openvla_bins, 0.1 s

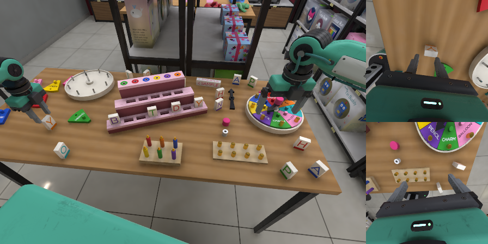R 309 -40 585, 0 67 74, 100 -1 1, 110. L -560 -25 710, -1 68 73, 17 -72 67, 42. Base. Camera 1391, 0 -67 -74

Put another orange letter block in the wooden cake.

128 128 128 128 128 128 255 127 126 132 128 127 127 125 128 128 128
